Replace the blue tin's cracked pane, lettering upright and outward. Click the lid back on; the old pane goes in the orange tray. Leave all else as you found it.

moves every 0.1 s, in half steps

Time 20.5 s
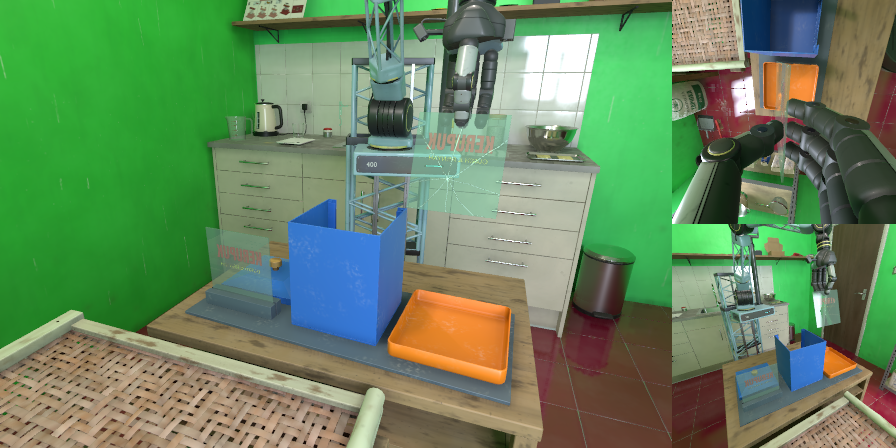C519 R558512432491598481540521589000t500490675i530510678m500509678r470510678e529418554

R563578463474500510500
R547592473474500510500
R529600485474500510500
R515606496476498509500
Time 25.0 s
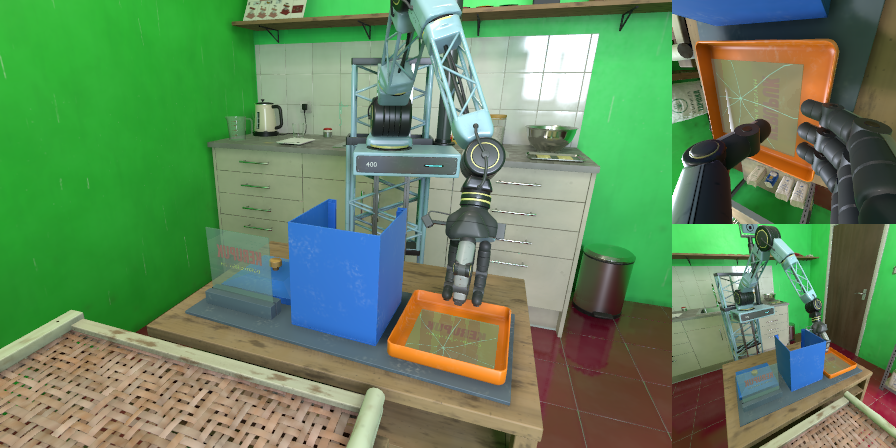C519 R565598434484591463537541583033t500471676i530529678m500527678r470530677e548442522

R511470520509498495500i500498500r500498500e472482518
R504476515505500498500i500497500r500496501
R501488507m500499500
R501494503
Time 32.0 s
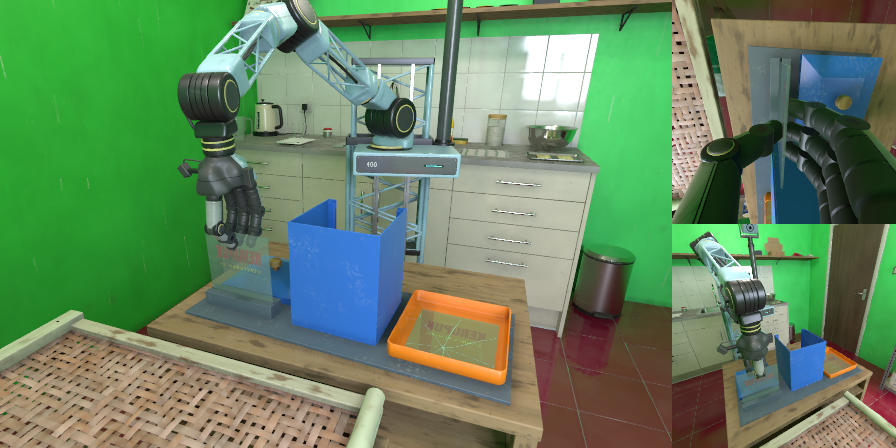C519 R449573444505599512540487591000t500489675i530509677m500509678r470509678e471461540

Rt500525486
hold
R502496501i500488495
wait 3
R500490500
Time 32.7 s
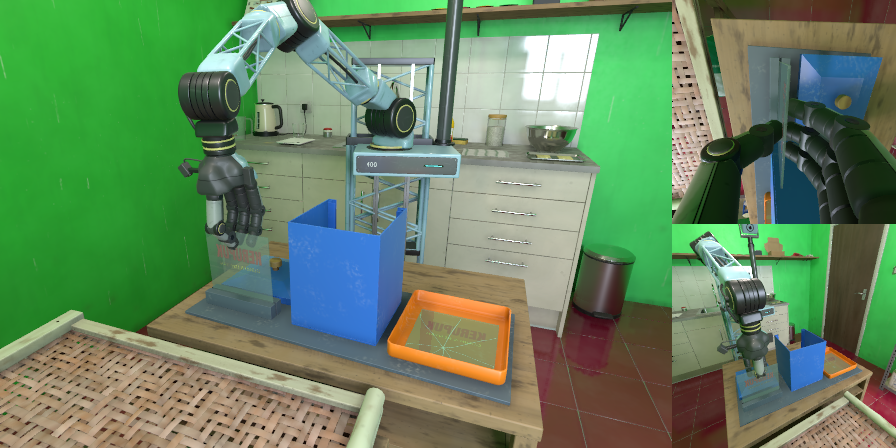C519 R449573444505599512540487591000t500489675i530509677m500509678r470509678e471461540

R500476500
R500446500
R500418500
R500392500
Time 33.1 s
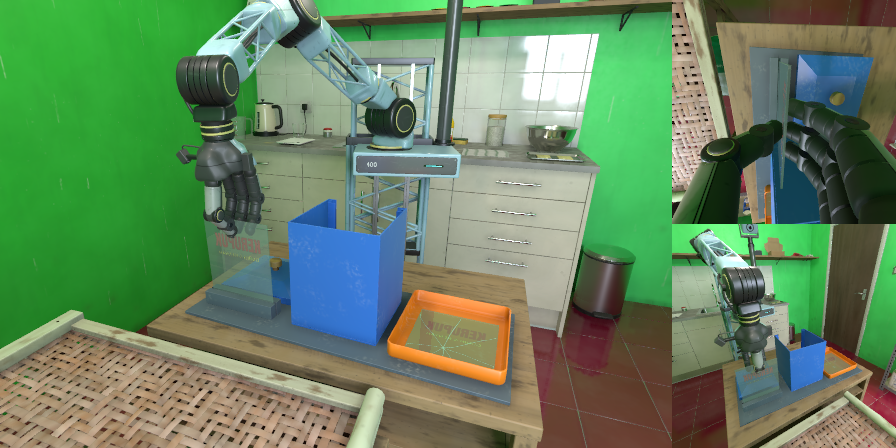C519 R449564444505599512540487591000t500489675i530509677m500509678r470509678e473457542

R500382500
R500378500
R500378500
R502378501
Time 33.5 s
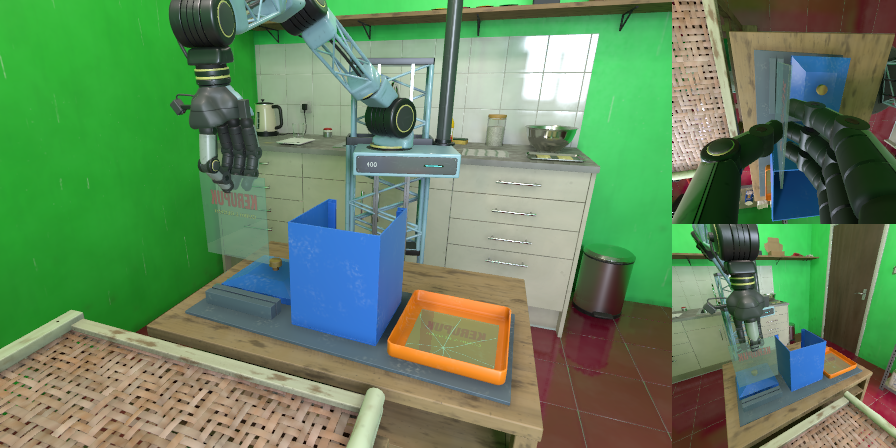C519 R449540444505599511541488591000t500489675i530509677m500509678r470508678e477449545

R504378502
R512380503
R526388505
R556412508
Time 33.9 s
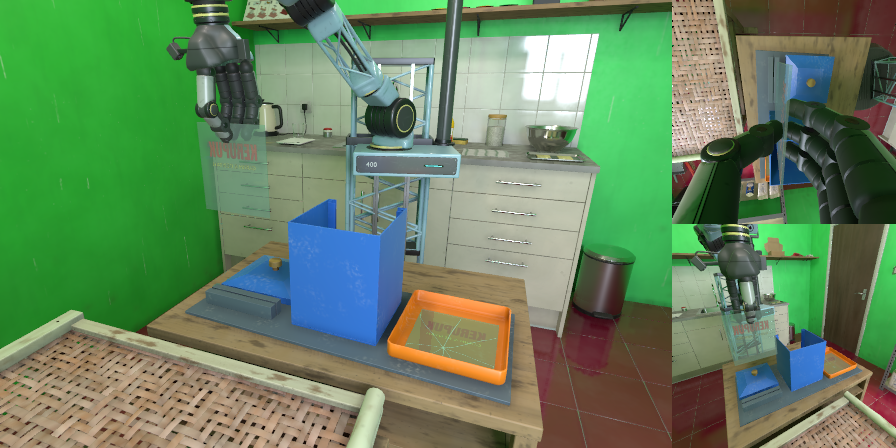C519 R451516444505599511541488591000t500489675i530509677m500509678r470508678e482443547

R583438511
R605468515
R615488517
R622500517
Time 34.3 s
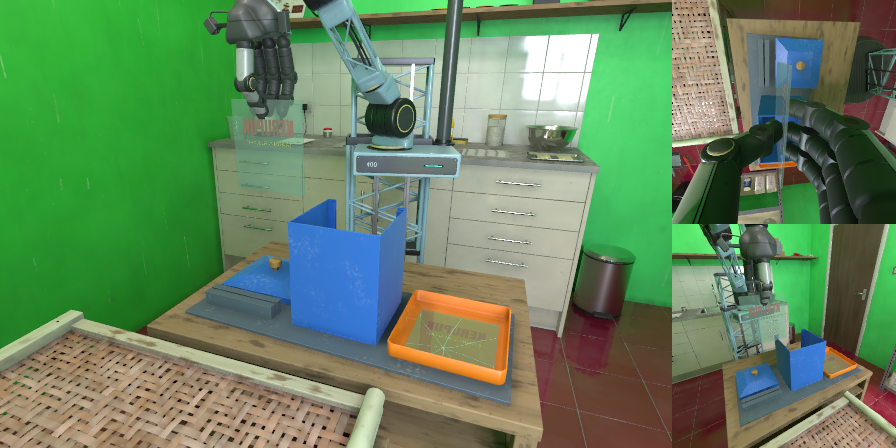C519 R470508447505599511541488591000t500489675i530509677m500509678r470508678e491433552

R622504517
R620502517e537466521
R620504517m500483492
R614506519
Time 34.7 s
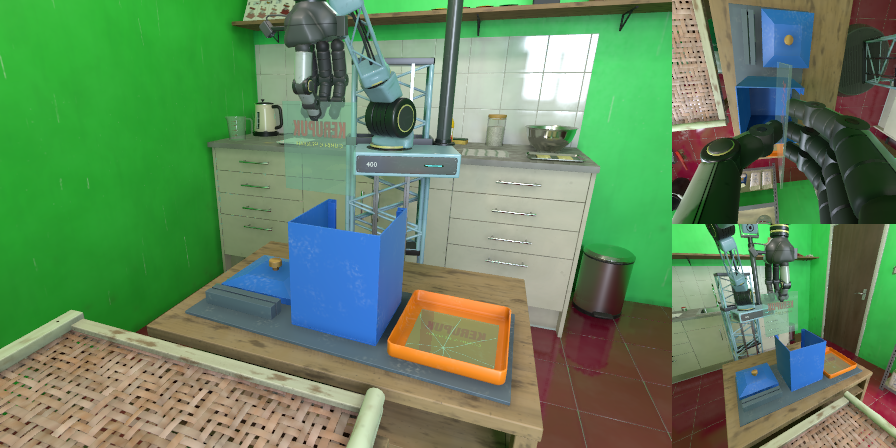C519 R494509450505599512541488591000t500489675i530509677m500509678r470508678e499426557

R608510522
R587516526
R562520528
R535520525501500498500
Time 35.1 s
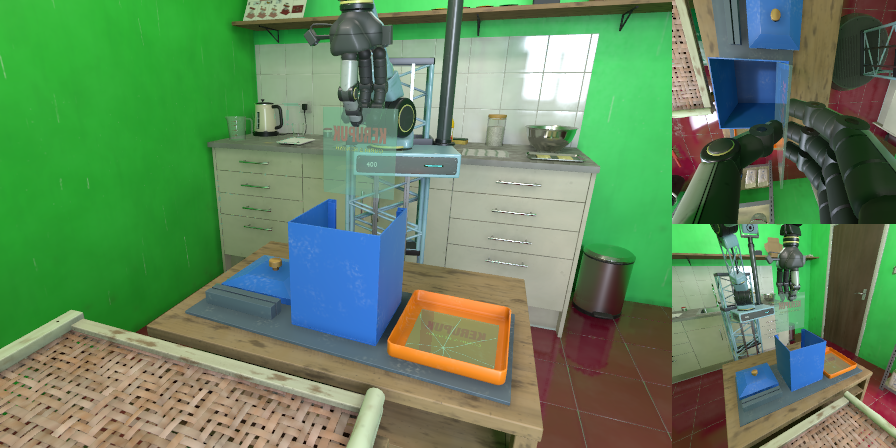C519 R511512454505599511541488591000t500489675i530509677m500508678r470508678e506421560

R519514517
R507508508
hold
hold
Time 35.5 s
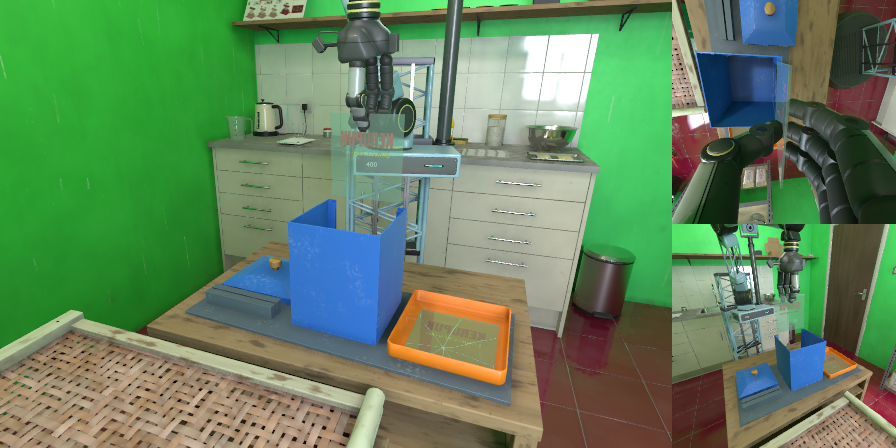C519 R515515457505599512541487590000t500489675i530509677m500508678r470508678e507420562

hold
R499498502
R501500503
R501504503
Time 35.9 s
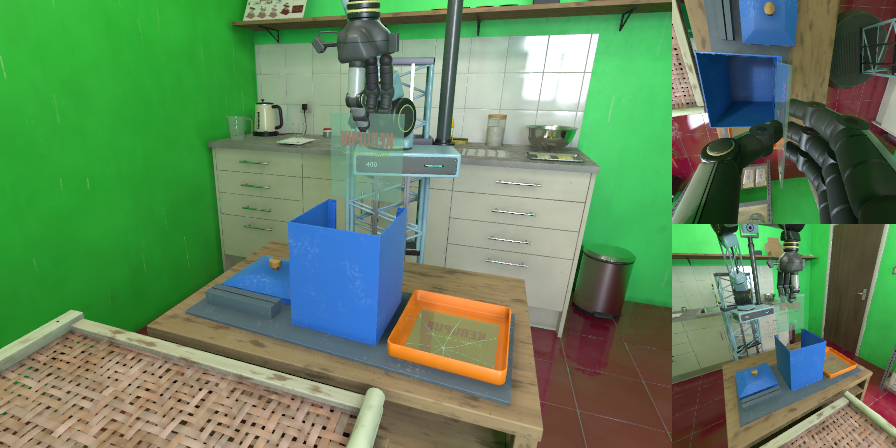C519 R515515457505599512540487591000t500489675i530509677m500508678r470508678e507420562

R503506503
R502508505500498500500
R502508505
R502508505497498501500
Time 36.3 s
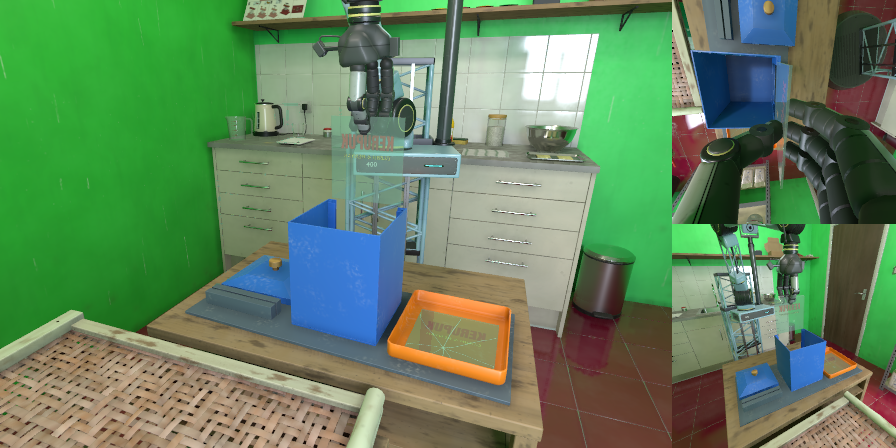C519 R515517458505599512540487591000t500489675i530509677m500508678r470508678e507420562

R502508505
R502506505
R502508505
R501508503
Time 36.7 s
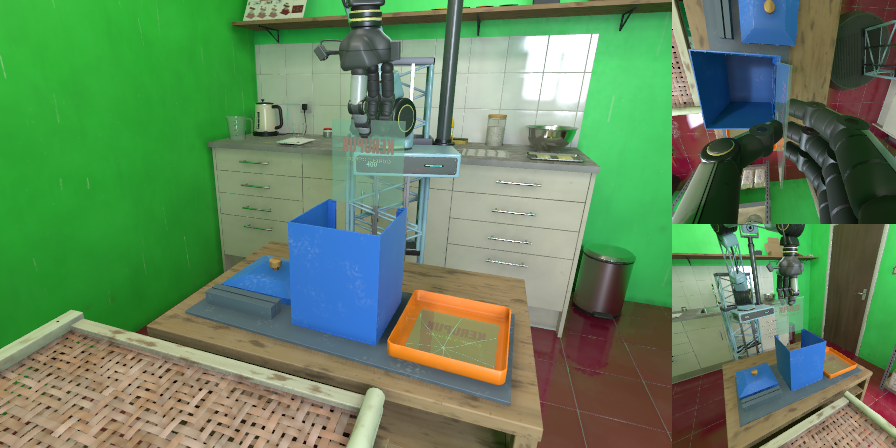C519 R516518459505599511539488591000t500489675i530509677m500508678r470508678e507419563

R501508503
R500508500
R500510500
R500508500
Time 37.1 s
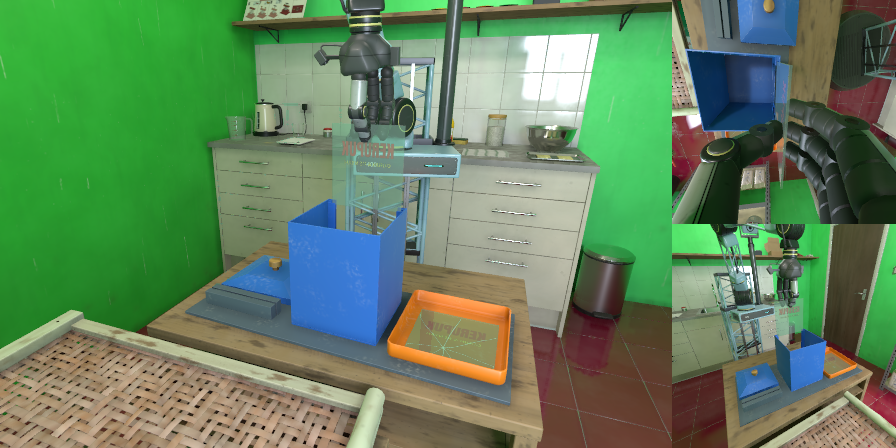C519 R516521459505599511539488591000t500489675i530509677m500508678r470508678e507419563

hold
hold
hold
R500506500
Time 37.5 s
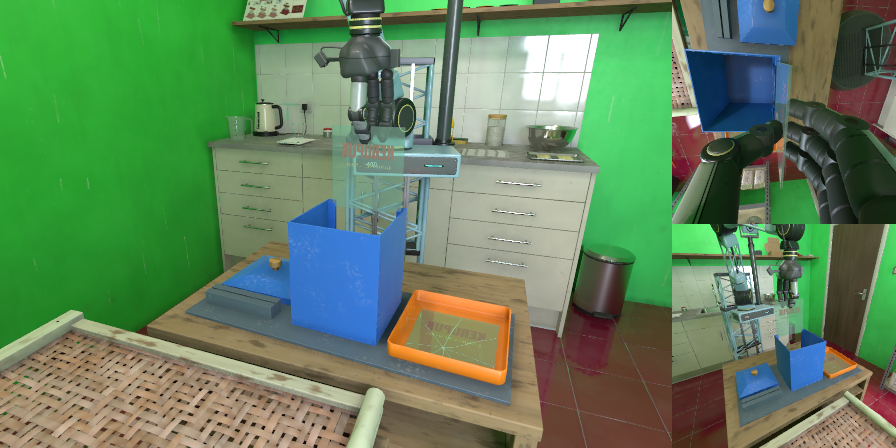C519 R516521459505599511539488591000t500489675i530509677m500508678r470508678e507420563

R500518500
R500536500
R500550500
R500566500
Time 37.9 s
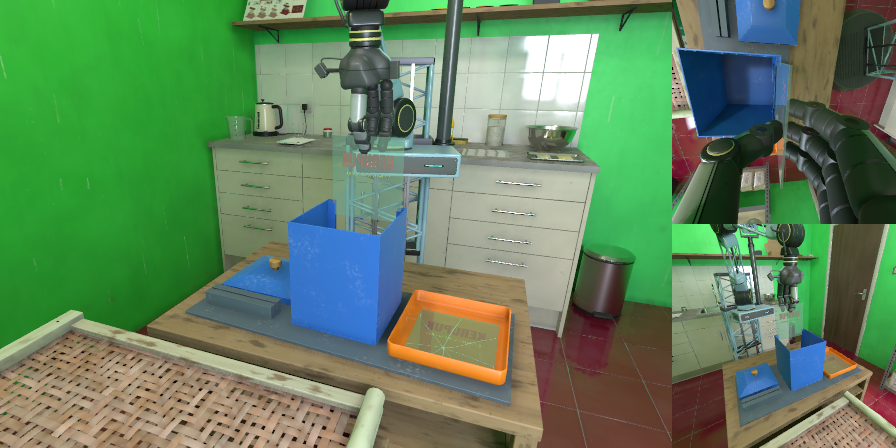C519 R516526459505599511539488591000t500489675i530509677m500508678r470508678e505421561

R500578500i500489495m500482491
R498584499
R500586500
R499586502
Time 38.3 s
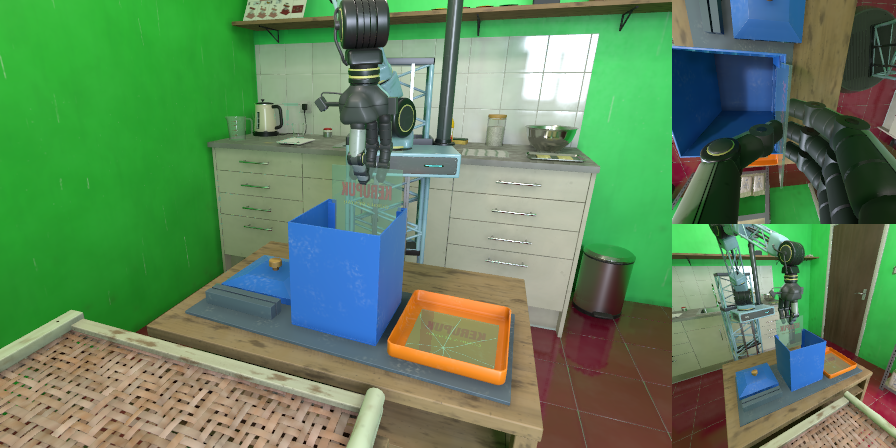C519 R516544459505599511539488591000t500489675i530509677m500508678r470508678e502425555

R499582502
R500570500
R500554500
R500536500
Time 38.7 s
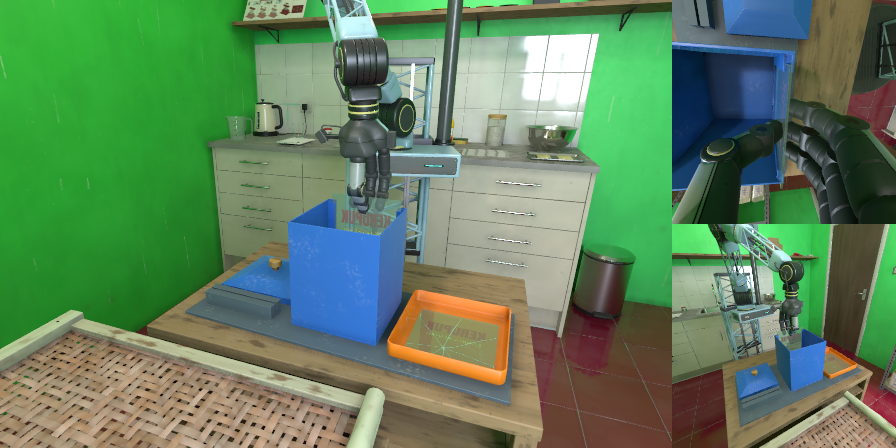C519 R516558459505599511539488591000t500489675i530509677m500508678r470508678e499430550

R498522499
R500514500
R500510500
hold
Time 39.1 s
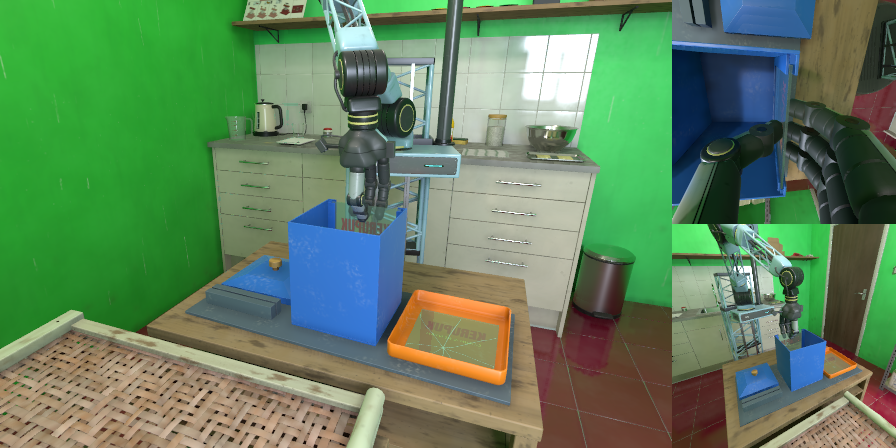C519 R516563459505599511539488591000t500489675i530509677m500508678r470508678e498432548

hold
R500498500t500519491i500492497m500486494r500489495
R500494500t500507497i500497499m500495498r500496498
R500490500t500499500i500501500m500501500r500501500
R500484500
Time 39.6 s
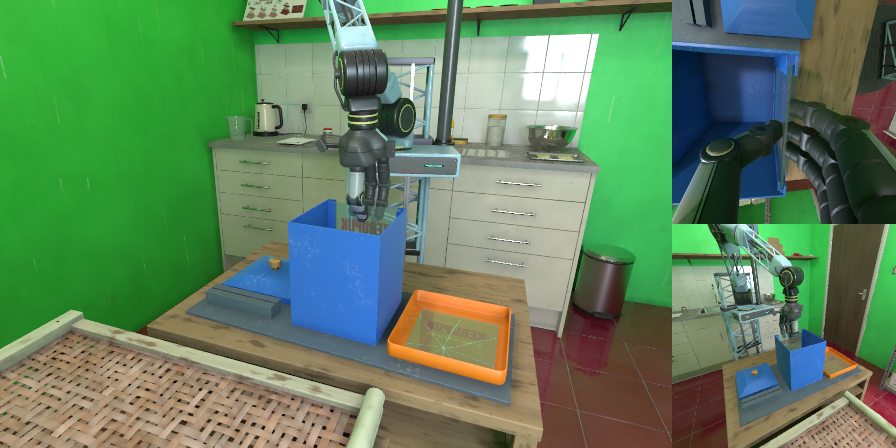C519 R516562459505599511539488591000t500487675i530510678m500510678r470509678e498432548

R500468500t500499500r500501500
R500448500i500501499m500500499
R500434500t500498499i500503499m500503499r500503499
R500432500t500493500i500507500m500508500r500507500
